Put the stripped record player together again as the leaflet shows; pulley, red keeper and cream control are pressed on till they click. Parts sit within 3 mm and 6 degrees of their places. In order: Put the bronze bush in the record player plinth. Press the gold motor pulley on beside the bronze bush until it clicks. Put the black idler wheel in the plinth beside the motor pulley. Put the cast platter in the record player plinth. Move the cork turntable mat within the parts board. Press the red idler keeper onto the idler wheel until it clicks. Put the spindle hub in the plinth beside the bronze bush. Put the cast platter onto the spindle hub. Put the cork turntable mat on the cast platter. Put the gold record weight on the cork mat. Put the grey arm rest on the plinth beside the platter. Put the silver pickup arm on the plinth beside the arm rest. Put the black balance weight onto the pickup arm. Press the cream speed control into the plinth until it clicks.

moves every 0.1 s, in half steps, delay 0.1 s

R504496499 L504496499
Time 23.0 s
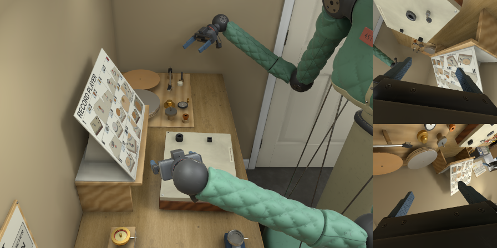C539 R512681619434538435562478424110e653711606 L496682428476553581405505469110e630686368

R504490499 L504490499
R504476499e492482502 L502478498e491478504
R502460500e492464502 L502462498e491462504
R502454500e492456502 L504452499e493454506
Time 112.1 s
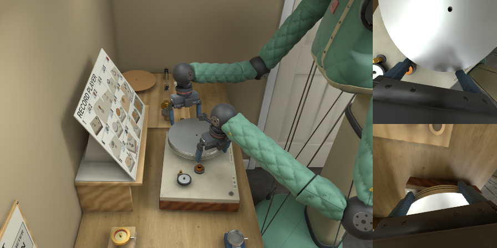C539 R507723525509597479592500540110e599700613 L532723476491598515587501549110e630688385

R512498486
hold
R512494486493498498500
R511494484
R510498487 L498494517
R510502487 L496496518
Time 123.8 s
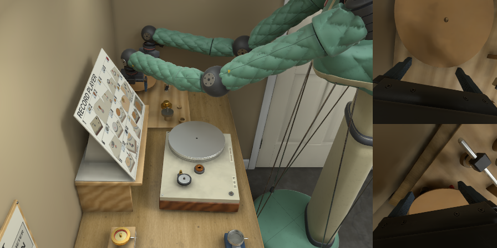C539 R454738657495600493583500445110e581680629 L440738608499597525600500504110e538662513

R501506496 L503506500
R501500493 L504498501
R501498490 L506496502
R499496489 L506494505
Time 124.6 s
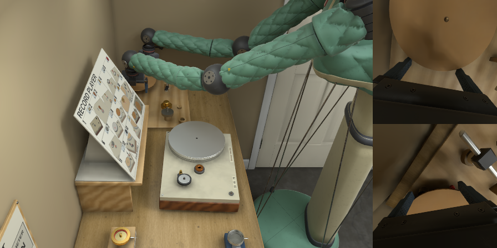C539 R454739656495600494583500444110e581680628 L441740610499597525600500505110e538661515

hold
R499482486497498503500 L505480510504502501500
R499468486498498509500 L505464510506502505500
R498462485497498519500e509506502 L503456508507500514500
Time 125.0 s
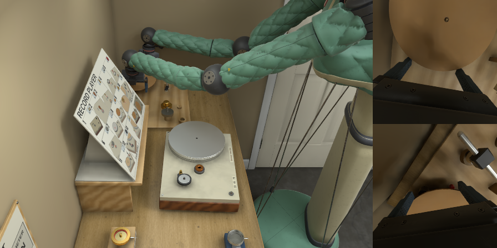C539 R454737656494600494583501444110e581681628 L441738610498597525600501505110e538661515

R496464483497496524500 L506458505507500519500
R493466478496486523500 L515464498508490518500
R484470470496474517500 L523472486509480511500
R477480459494466510500 L528482477509474505500
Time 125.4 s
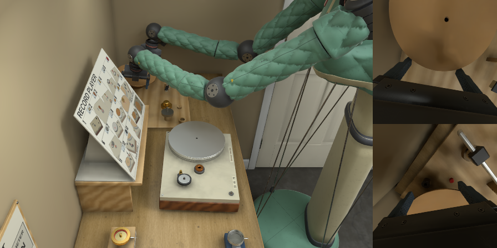C539 R453730654480598492585514449110e588685628 L442731608484595527598513511110e541668504

R474486451492462506500 L532488469509468502500
R475490446489460504500 L533494468508466499500
R476492442489460504500 L533494468510468498500
R479490436493462502500 L533494465508468499500
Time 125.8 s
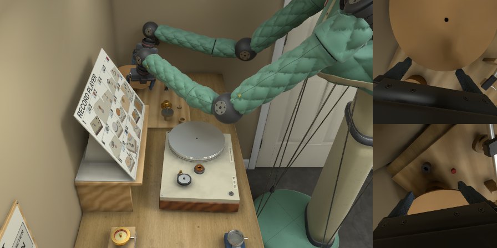C539 R447727647479596482595516472110e584683629 L448730599476594526592513536110e548679493

R480490429500462500500 L533494462508466499500
R477490429503460500500 L529492467508466499500
R477492435503460497500 L528494474508468499500
R479494442503462497500 L524494484508468499500
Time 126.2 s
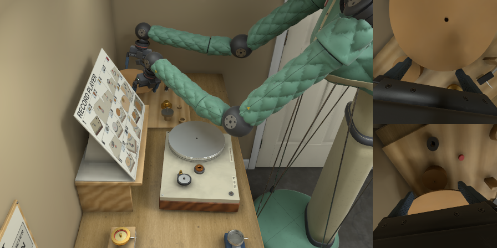C539 R441726635484596479599516499110e577678627 L455730590471593523580511560110e558687485

R479494445503462497500 L524496491508468499500
R479496448503462497500 L520494496508468499500
R484496446503464497500 L518494495507470501500
R493500441500474494500 L513492482506480500500
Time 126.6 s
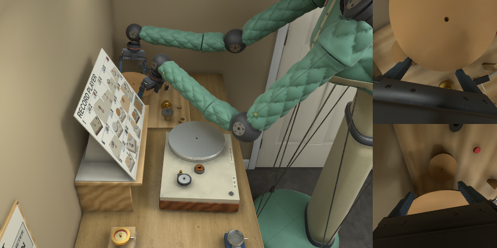C539 R435724626491597480596514525110e569670624 L460730586466592518561507579110e566693485

R501504432498484493500 L509490463504490495500
R506506423498490490500 L504488447501498493500
R511506417496494489500 L503490439501502493500
R514508417495496488500 L503492436501502493500
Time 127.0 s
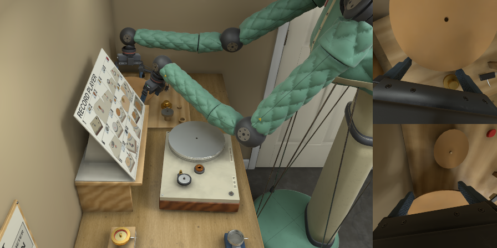C539 R434725613497598479594510533110e563666618 L463729576469594515554504584110e570696481

R514512420495496488500 L503494439499502492500
R512516431495496488500 L499498449499504492500
R513524445495496488500 L500506463501504493500
R513526464495496490500 L500510482501502496500
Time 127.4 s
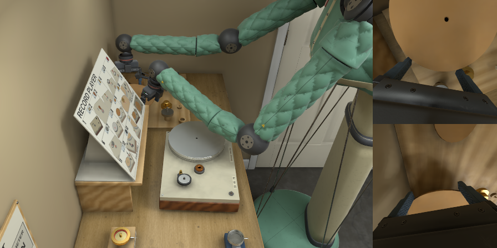C539 R435728600505597477594503533110e560664611 L464730562477596514554501584110e571696472

R513520479495496493500 L497508497501502498500
R512510489 L498502506
hold
hold
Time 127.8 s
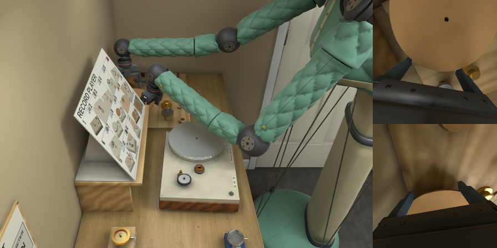C539 R435732597508597476594501533110e558662608 L464733560479597513554500584110e571696470

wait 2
R511500491
R511504491 L496498510
R511506491 L498502509
R511506491 L498502509
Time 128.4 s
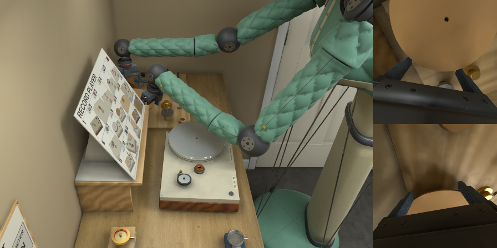C539 R435733597508597476594501533110e558661608 L464733560479597513554500584110e571697470

R512508492 L498502509502504501500
R512508492 L498502509
R511508491 L498504509
R511506491 L496504507
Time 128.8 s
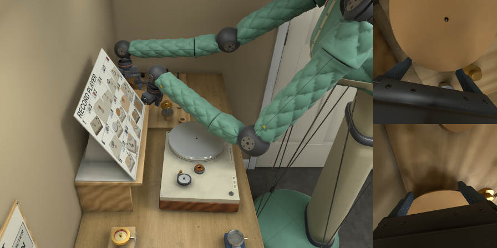C539 R435734597508597476594501533110e558661608 L464735560480597513554500584110e571697471

R511506491 L496502507
R509504492 L499498504
R508500494 L503496500
R507498495 L504496498
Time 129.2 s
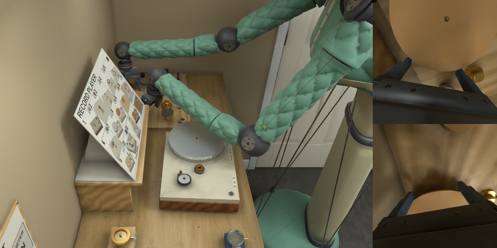C539 R435736597508597476594501533110e557661607 L464736560480597513554500584110e572697470

R506496500 L505496497
R503496503 L505496494
R500496506 L507496492e490496496
R500494506 L508496494e490494496
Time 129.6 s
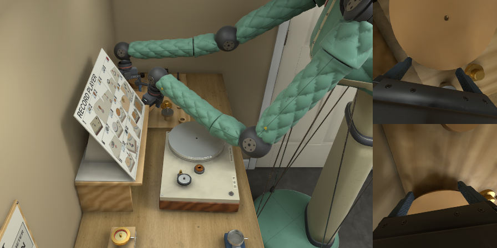C539 R435736597509597475594500534110e555659607 L465736559479597514555500583110e573697468

R503494505
hold
hold
hold
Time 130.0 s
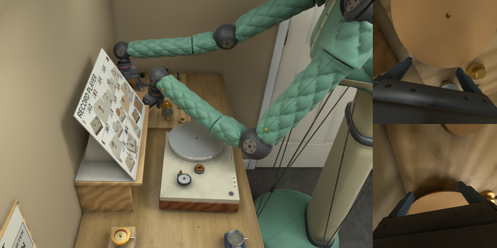C539 R434736598509597475594500535110e555658608 L466736558479597514555500583110e573697467

hold
hold
L503496503
L503496505
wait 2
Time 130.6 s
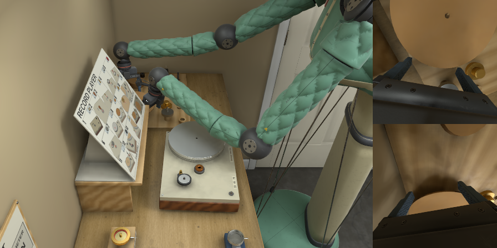C539 R434736598509597475594500535110e555658608 L466736559479597514556500583110e573697468

L503498500
hold
R506488500 L503488500
R503470500502498501500 L502466501
R503458503505492504492 L502440501502498501500
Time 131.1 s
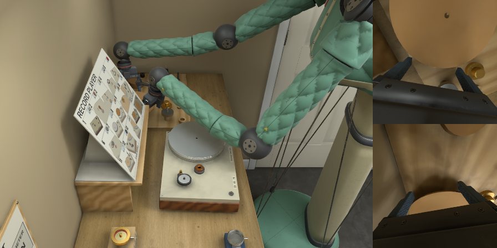C539 R434736598509597475594500535110e555658608 L466735559479597514556500583110e573697468

R503462508509484511500 L502416501500494503500
R508474518512478516483e510510519 L501400498500492503500
R516484530514476517500e521520531 L503394500500492503500
R527492545514474517492e529528536 L508396494502492504500
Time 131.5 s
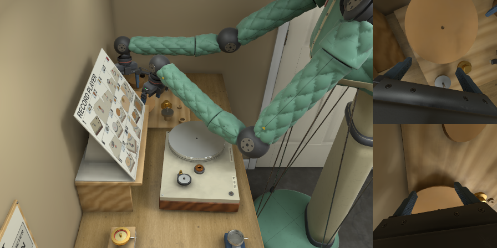C539 R435728601503599484588505547093e562666613 L466716558477596514552500586110e569695468

R538498560514474517500e543536545 L517400480502492504500
R543502567515474519492 L530414460502490504500
R541504562514474517500 L545442439502490504500
R538502557514474517492 L559466424500492503500
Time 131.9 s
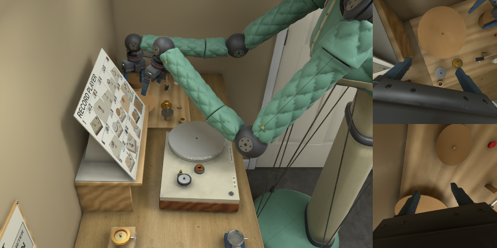C539 R441729612493600494578510562077e573675622 L469698554473595514546500589110e568695465

R533502553515474519500 L564486415500492503500
R532504552515476516492 L564498415502492504500
R532504552515476516500 L562502414502492501500
R534504556515474519492 L563500412502492501500
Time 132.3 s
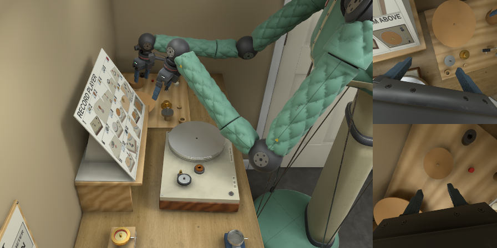C539 R449730624480598503562511577061e587683634 L482693536469594513541501591110e580699450

R535504560514474517500 L565498416500494503500
R535506557512476516492 L561500421500494503500
R530508548511478515500e543502548 L552500431500494503500
R522506533511482512500 L542498446500494503500
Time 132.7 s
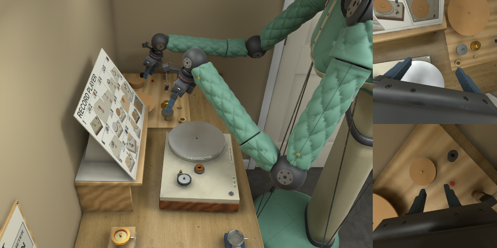C539 R456731637466594508545509589045e601687647 L496693517466593513536500593110e596701434

R515504526508488509500 L530498460
R509504514503494505500 L518500473500498500500
hold
R501498498500498500500
